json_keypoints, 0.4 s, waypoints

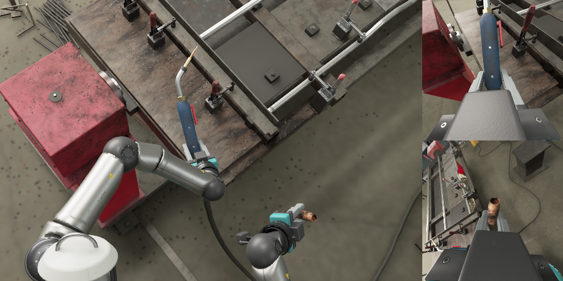R 522 -90 1242, 72 4 -69, -42 -77 -48, 20. L 515 273 944, 33 71 -62, 91 -40 2, 38. Camera 121 -89 2372, 29 22 -93, 76 -64 9
{"right": {"points": [435.7, -94.2, 1325.6, 530.3, -74.5, 1251.8, 513.5, -104.9, 1232.8]}, "left": {"points": [475.4, 187.2, 1018.4, 541.4, 260.9, 944.6, 488.5, 284.3, 943.3]}}

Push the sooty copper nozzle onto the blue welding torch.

{"right": {"points": [443.8, -94.0, 1386.8, 532.4, -83.0, 1306.0, 522.0, -96.9, 1295.3]}, "left": {"points": [435.4, 147.9, 1047.8, 520.3, 214.5, 994.3, 505.9, 228.9, 993.4]}}
